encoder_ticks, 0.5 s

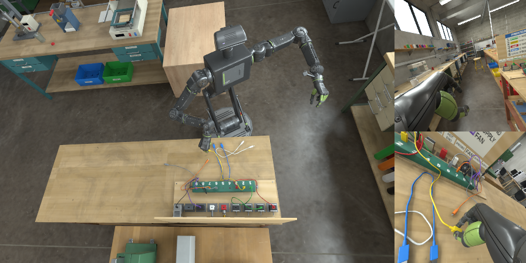R joints 9 52 -17 125 19 -100 77, 403 -363 54, -2 1 -100, 69 -73 -2, 0, tips 15 36 124, 17 58 126, 7 45 62, -10 43 56, -22 42 51. L joints 90 93 -99 107 123 -14 -12, 498 384 229, 42 -46 -78, -88 0 -47, 20, tips 15 -22 124, 15 -71 126, 7 -43 74, -10 -40 66, -21 -39 60. Torso joints 467. Base. Camera 965 -463 1492, -45 6 -89, 40 91 -15
2148,2640,1852,3468,2263,907,2920,0,15,36,124,17,58,126,7,45,62,-10,43,56,-22,42,51,3070,3111,923,3269,3446,1890,1906,20,15,-22,124,15,-71,126,7,-43,74,-10,-40,66,-21,-39,60,467,0,0,2048

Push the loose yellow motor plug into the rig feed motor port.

2216,2607,1895,3358,2392,791,2967,0,19,59,115,20,36,116,7,45,62,-10,43,56,-21,41,51,3069,3110,921,3269,3450,1892,1902,20,15,-22,124,15,-72,125,7,-43,73,-10,-40,66,-21,-39,60,468,0,0,2048
